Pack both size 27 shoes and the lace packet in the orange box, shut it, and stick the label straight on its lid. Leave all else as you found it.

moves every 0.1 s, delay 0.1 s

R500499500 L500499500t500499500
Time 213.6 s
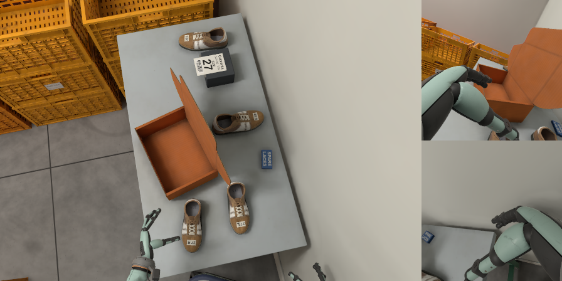C572 R569779240459546579588542522081t513490603i518589604m503590605e573775130 L467768272573538557560504420081t513510603i518411604m503411605e422770162

L505499501501503504500t500495501i500505501m500505500
L513499504503508509500t500496501
L518499505504511513500t500496501m500505500
L520499505504511514500t500494501i500503501m500501500
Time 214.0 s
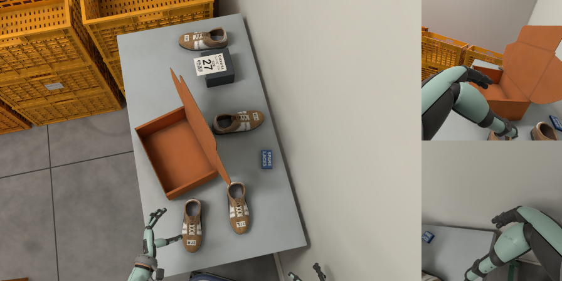C572 R569779239459546579588542522081t513490603i518589604m503590605e573775130 L471769273573543552553512416079t513506604i518416605m503415605e420771165

L520499505504511514500t500499500i500501500m500501500
L520500505504512514500
L519500505504512514500
L519499504504511513500i500499500
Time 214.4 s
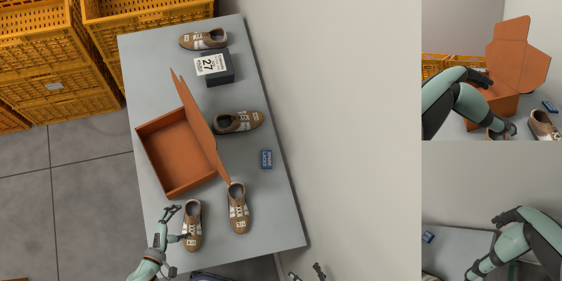C572 R569779240459546579588542522081t513490603i518589604m503590605e573775130 L479770275571556543534526410075t513504605i518417606m503416605e414771176

L519500504504511513500
L519501504504512513500
L519501504504512514500e489492535
L519501504504511514500e491491535
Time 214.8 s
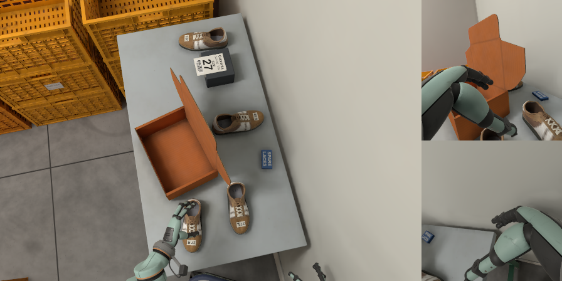C572 R569779240459546579588542522081t513490603i518589604m503590605e573775130 L487771277565568535512537408076t513505604i518416606m503416605e410769189

L518502504504511513500e494491534
L518502503504512513500e496491532
L518503502504512513500
L517504503504512513500
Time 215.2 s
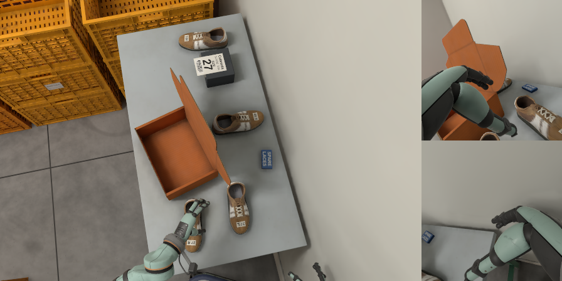C572 R569779240459546579588542522081t513490603i518589604m503590605e573775130 L495773278555578530487543411076t513505604i518416606m503416605e407765204

L517504503504512513500
L516504502504512513500
L516504502504512513500
L516504502504512513500
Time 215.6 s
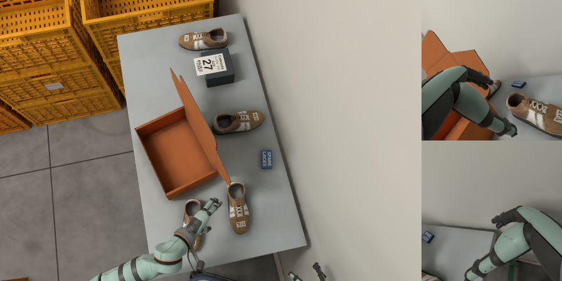C572 R569779240459546579588542522081t513490603i518589604m503590605e573774130 L502776280543586526463543418076t513505604i518416606m503416605e408761217

L515504502505512513500
L515504502505512512500
L514504503504513512500
L513503503504513513500
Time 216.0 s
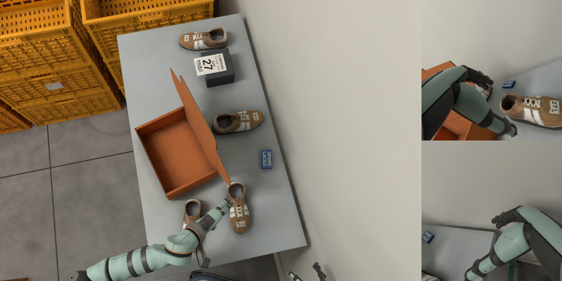C572 R569779240459546579588542522081t513490603i518589604m503590605e573774130 L508778281530592526441539430076t513505604i518416606m503416605e411756229

L513502503505512513500
L513502502505512512500
L513503502505513512500
L513503503505513512500
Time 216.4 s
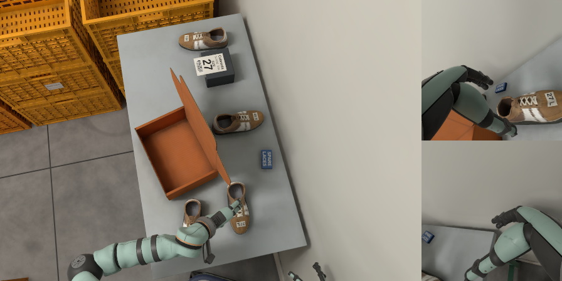C572 R569779240459546579588542522081t513490603i518589604m503590605e573774130 L514781283517595528422530445076t513505604i518416606m503416605e415750240

L513502503504512512500
L512502503504512512500
L512503503505513512500
L512504503505513512500
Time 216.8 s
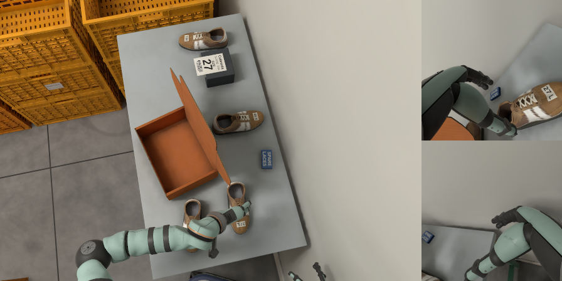C572 R569779240459546579588542522081t513490603i518589604m503590605e573774130 L519783285505594533409517463076t513505604i518416606m503416605e422743249

L512508504505512512500
L510513505505511511500
L506511504503508507500
L502504501501503503500
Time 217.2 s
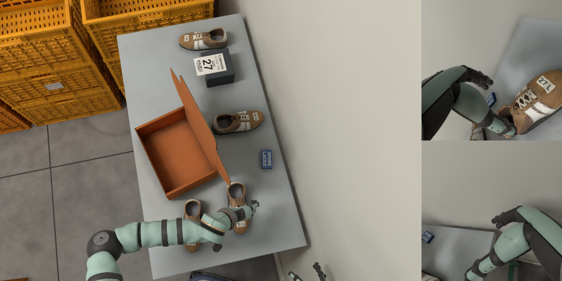C572 R569779240459546579588542522081t513490603i518589604m503590605e573774130 L523788287495592539402503481076t513505604i518416606m503416605e430739255

hold
hold
hold
L500498499
hold
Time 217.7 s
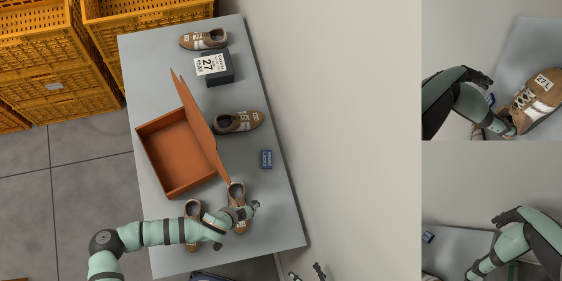C572 R569779240459546579588542522081t513490603i518589604m503590605e573774130 L523788288494592540402501482076t513505604i518416606m503416605e431739255

L500497498
L500497498
Le500496502
hold
hold
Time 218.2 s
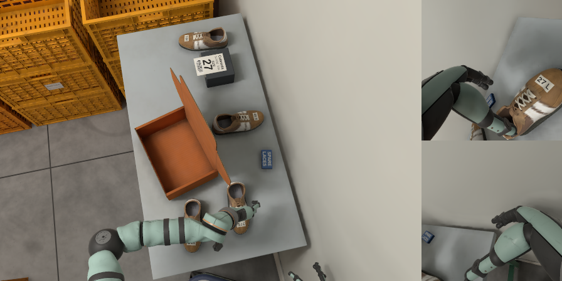C572 R569779240459546579588542522081t513490603i518589604m503590605e573774130 L524788287494592540402502482076t513505604i518416606m503416605e431738256

L500511503501501502500
L499523507502502505500t500497500i500502500m500503500
L499527508502502505500t500496501m500501500
L499526507502501504500t500486501i500508501m500504500
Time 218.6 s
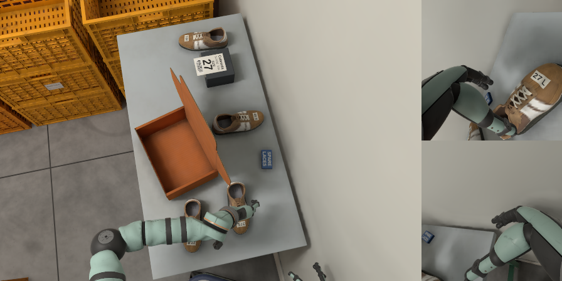C572 R569779240459546579588542522081t513490603i518589604m503590605e573774130 L523793289492591541401498484075t513504604i518417606m503417605e433739256

L498527505t500499500i500501500m500501500
L498525504t500492500i500504500m500504500
L499515502t500505499i500498499m500501500
hold
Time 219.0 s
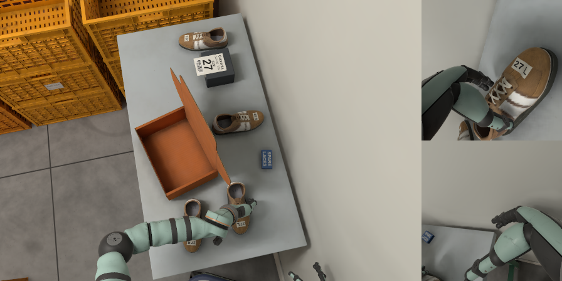C572 R569779240459546579588542522081t513490603i518589604m503590605e573774130 L523805292489590542401495485064t513497605i518422606m504420605e437744254

hold
Lt500499500i500502500m500503500
Lt500495500i500505500m500505500
Li500505500m500505500
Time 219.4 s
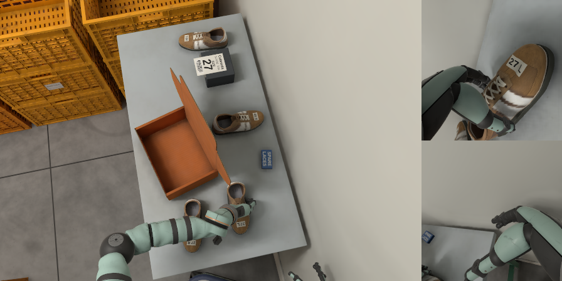C572 R569779240459546579588542522081t513490603i518589604m503590605e573774130 L523807292489590542401495485067t513500605i518421605m504421605e437744253

Lt500496500i500505500m500505500
Lt500496500i500505500m500505500
Lt500496500i500499500m500505500
Lt500501500i500499500m500505500
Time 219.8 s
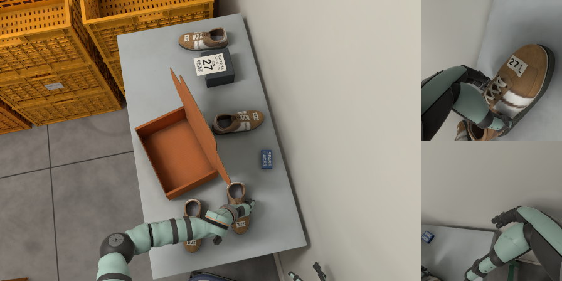C572 R569779240459546579588542522081t513490603i518589604m503590605e573774130 L523807292489590542401495485056t513495605i518426605m504428605e437744253

Lt500496500i500504500m500501500
Lt500482499i500513500m500505499
Lt501470495i499520498m500509498
L499496499t502466493i499521497m500511498
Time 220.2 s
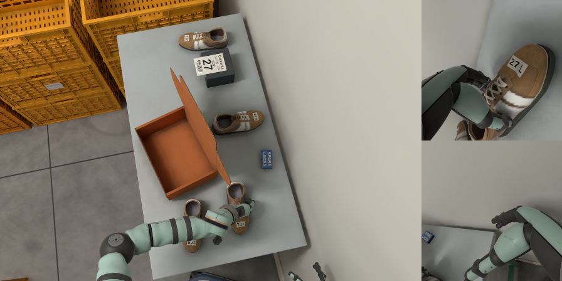C572 R569779240459546579588542522081t513490603i518589604m503590605e573774130 L523807292489590542401495485053t513494605i518427605m504430605e437744253

L498484498t503467492i499523497m500512498
L496470495499500500500t503467491i500524496m500514497
L487463486496498500500
L480464479495497500500
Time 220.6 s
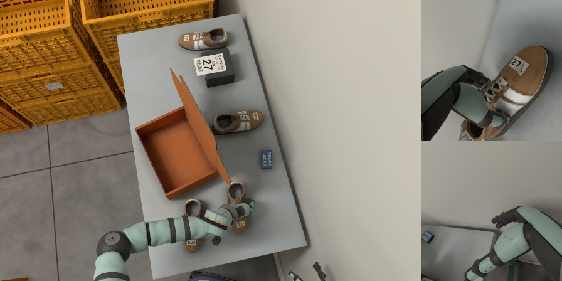C572 R569779240459546579588542522081t513490603i518589604m503590605e573774130 L522800292489590542401495485045t513489605i517430605m503432605e434741255

L485477485
L494491494
L499497499499500500500
hold
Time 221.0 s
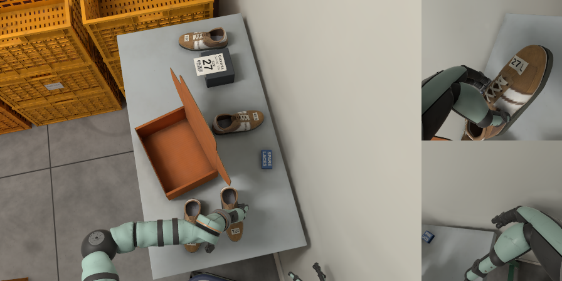C572 R569779240459546579588542522081t513490603i518589604m503590605e573774130 L516791286488592538402494482044t514488605i518430605m503432605e427737255

hold
L496490491498500500500
L490482484495499500500
L481480484494498500500t501470491
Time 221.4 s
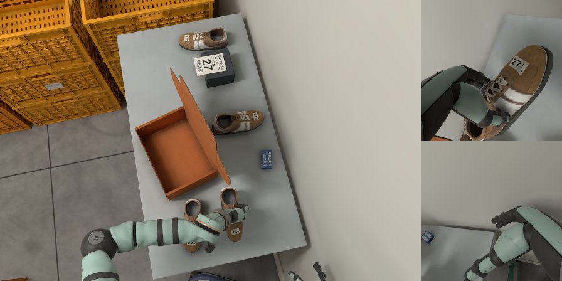C572 R569779240459546579588542522081t513490603i518589604m503590605e573774130 L516790285488593536402494483044t514488605i518430605m503432605e426736255

L473480490494498500500
L469476507497498500500
L469473524501498501500
L471474534504497502500
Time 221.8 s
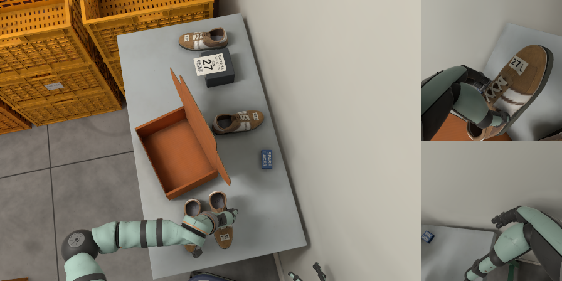C572 R569779240459546579588542522081t513490603i518589604m503590605e573774130 L505781282487595529402493480044t513488604i518430605m503433605e416728254

L474476539505497502500
L475479541505497502500
L476482542505496501500
L476487544505495501500
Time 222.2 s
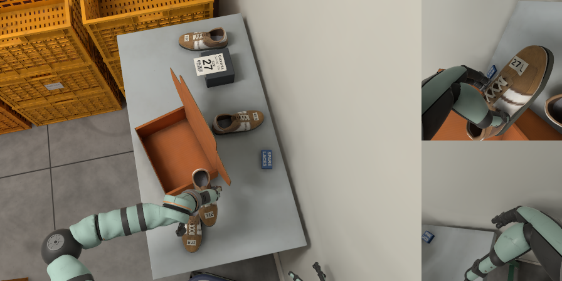C572 R569779240459546579588542522081t513490603i518589604m503590605e573774130 L493772299484593534403492476044t513488604i518430605m503433605e410718254

L477492546504494501500
L478496547503493500500
L479501546503492500500
L480506546503492500500
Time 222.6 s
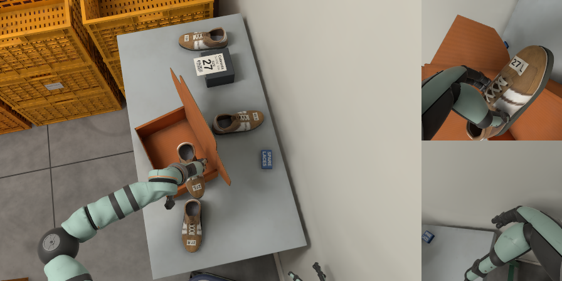C572 R569779240459546579588542522081t513490603i518589604m503590605e573774130 L482768319480591537406493467044t513488604i518430605m503433605e410715255

L481511544502492500500
L485518535501493499500
L491525524501494499500
L497532512
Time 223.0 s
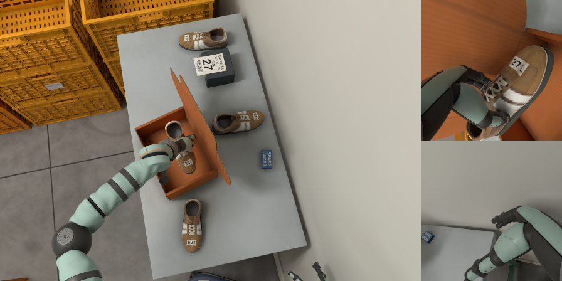C572 R569779240459546579588542522081t513490603i518589604m503590605e573774130 L473774338477590536410494456044t513488604i518430605m503433605e417719258

L503536503
L505536499
L505534499
L505530499
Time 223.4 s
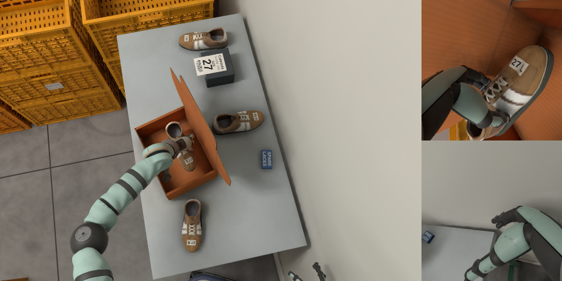C572 R569779240459546579588542522081t513490603i518589604m503590605e573774130 L473790342476590536411495454044t513488604i518430605m503433605e425728258

L504526499
L503523499
L503520499t502477495i499517497m500509498
L502511498t500492500i500506500m500503500
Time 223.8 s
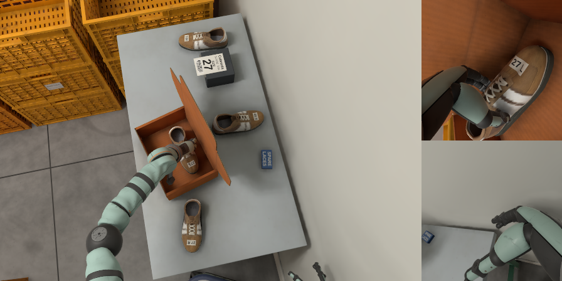C572 R569779240459546579588542522081t513490603i518589604m503590605e573774130 L474803343476590536411495454044t513488604i518430605m503433605e432734258

L501502498t500501500i500499500m500499500
Li500499500
Lt500500499i500498500m500498500
Lt500501500i500498500m500498500
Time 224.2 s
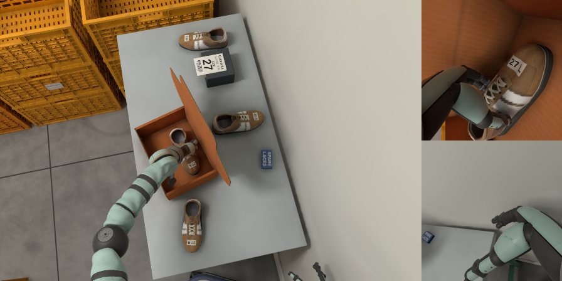C572 R569779240459546579588542522081t513490603i518589604m503590605e573774130 L475806343476590537411495454050t513492604i518428605m503431605e434736258

Lt500505500i500495500m500495500
Lt500510500i500489500m500489500
Lt500508500i500491500m500491500
Lt500503500i500498500m500497500
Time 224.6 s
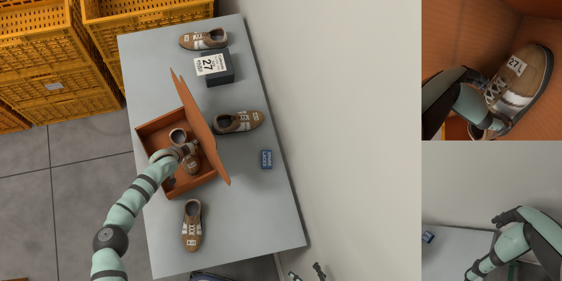C572 R569779240459546579588542522081t513490603i518589604m503590605e573774130 L475806343476590537411495454062t513497604i518421606m503425605e434736258

Li500503500
Li500504500
Lt500499500
hold
Li500501500
L500494499t500503500i500497500m500497500
L500477498t500505500i500495500m500495500e487486504
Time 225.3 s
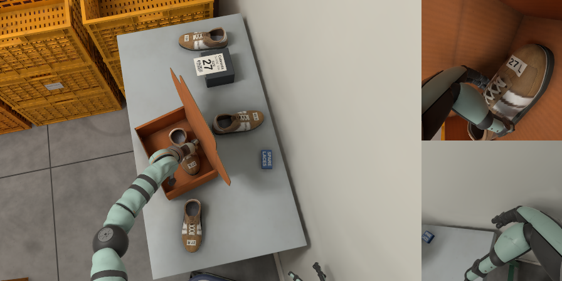C572 R569779240459546579588542522081t513490603i518589604m503590605e573774130 L475806343476590536411495454066t512500604i518422606m503422605e434736258

L499459497500501500500
L497452490499503499500
L496455482497505498500
L494467471496508498500
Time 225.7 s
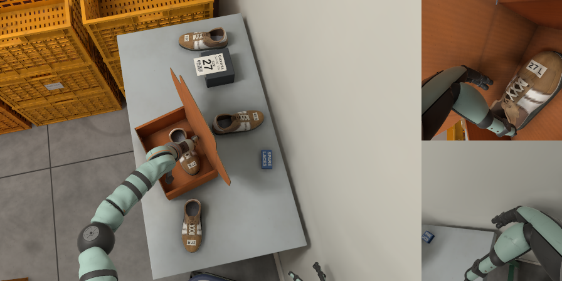C572 R569779240459546579588542522081t513490603i518589604m503590605e573774130 L474792341477590537411495456076t512505604i518417606m503417605e425728258

L494480461495510499500
L496488454494509499500
L498491451493508500500
L501493450494508500500
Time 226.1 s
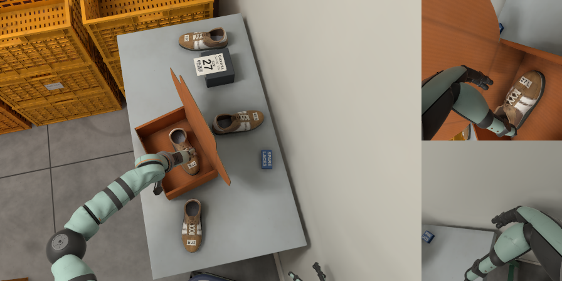C572 R569779240459546579588542522081t513490603i518589604m503590605e573774130 L472782326483593533406495467076t512505604i518417606m503417605e410721253

L504494449495508499500
L505495449496509499500
L506497449498509498500
L507499449500509495500
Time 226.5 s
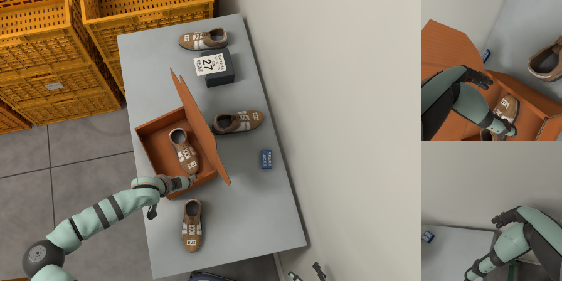C572 R569779240459546579588542522081t513490603i518589604m503590605e573774130 L474780304487595529402493479076t512505604i518417606m503417605e400717247

L508501450501510493500
L509505450503510492500
L510509452504510492500
L509513464503508493500
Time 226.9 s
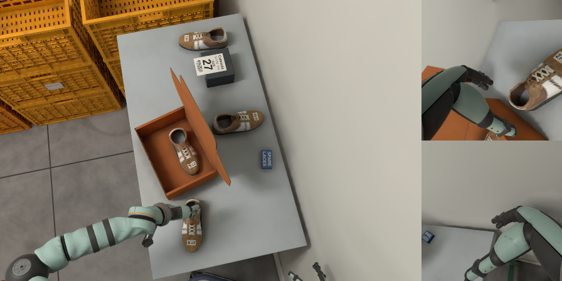C572 R569779240459546579588542522081t513490603i518589604m503590605e573774130 L477781283500594533400502493076t512505604i518417606m503417605e392718238

L507516477502506495500
L504510489
L502503497500501499500
hold
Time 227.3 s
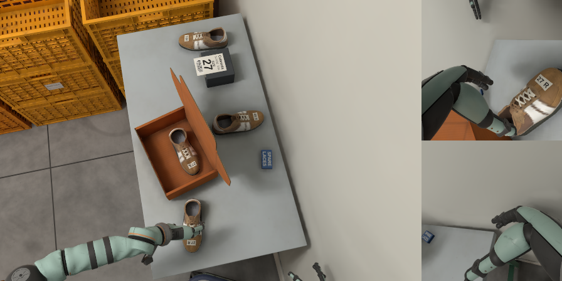C572 R569779240459546579588542522081t513490603i518589604m503590605e573774130 L481787272510593537401510502076t512505604i518417606m503417605e390723233

hold
L501510502
L502523506t500496500i500502500m500502500
L503528508500499500500t500496501i500501500m500501500
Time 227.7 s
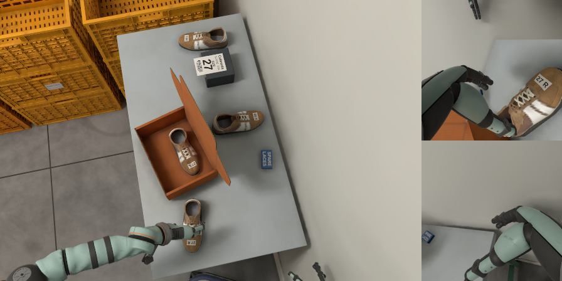C572 R569779240459546579588542522081t513490603i518589604m503590605e573774130 L481789273511593536401510503076t512505604i518417606m503417605e391724234

L504528507t501487501i500507501m500504500
L504527506t500499500i500501500m501500500
L504525505t500492501i500504501m500503500
L503514502t500505499i500499499m500501500
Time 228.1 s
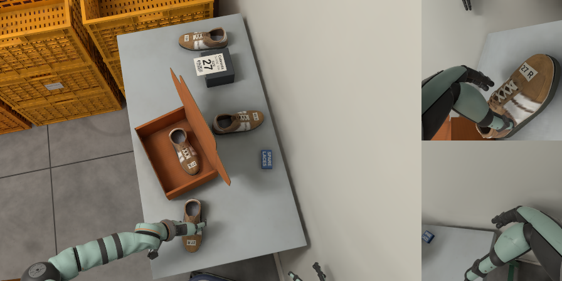C572 R569779240459546579588542522081t513490603i518589604m503590605e573774130 L482802276511593536401511502064t513497605i518421606m503419605e395732235

Lt500504499
L500499499t500505499
Lt500499500i500501500m500502500
Lt500495500i500505500m500505500
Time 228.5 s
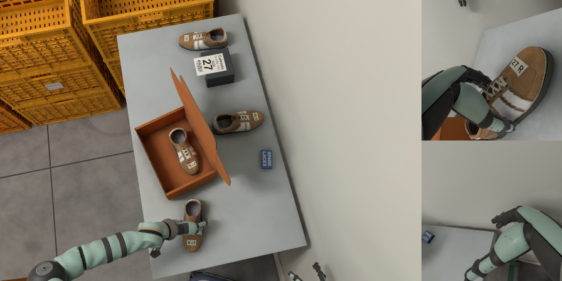C572 R569779240459546579588542522081t513490603i518589604m503590605e573774130 L483807277510593536401510502068t513501605i518421605m503420605e397735235

hold
Lt500496500i500504500m500505500
Lt500496500i500504500m500505500
Lt500496500i500505500m500505500
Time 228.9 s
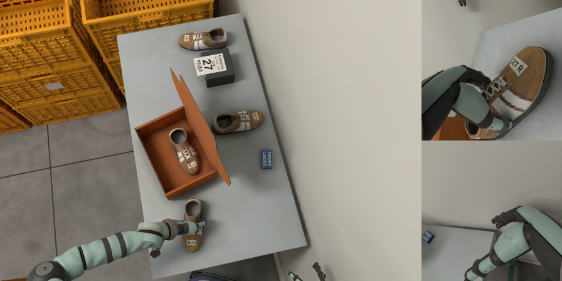C572 R569779240459546579588542522081t513490603i518589604m503590605e573774130 L483807277510593536401510502057t513496605i517426605m503426605e397735235

Lt500501500i500499500m500505500
Li500499500m500502500
Lt500488500i500508500m500503500
Lt501474497i500516499m500507499
L500496499t502465493i500522497m500511497
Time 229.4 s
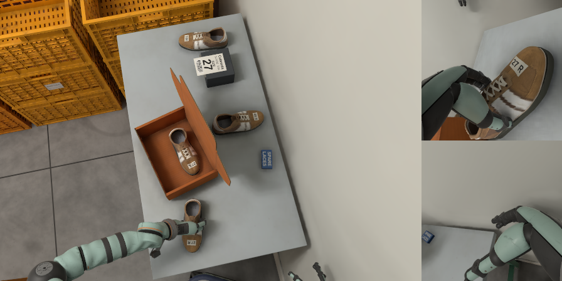C572 R569779240459546579588542522081t513490603i518589604m503590605e573774130 L483807277510593536401510502052t513494605i518428606m503430606e397735235

L501484500501500501500t503468493m500512497
L502469500501500502500t503468492i499524496m500514497
L505458502502499504500t503468492i499523495m500514497
L507454504502499505500
